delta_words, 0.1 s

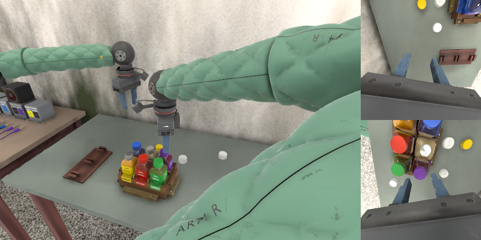R -42 391 507, 0 100 1, -11 -1 99, 47. L -212 349 729, 0 100 0, -54 0 -84, 47. Camera 556, 1 50 86, 100 -2 0

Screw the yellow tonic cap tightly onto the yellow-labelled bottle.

R right 29 up 19 away 8 ccw 7 L right 5 down 2 near 3 ccw 3
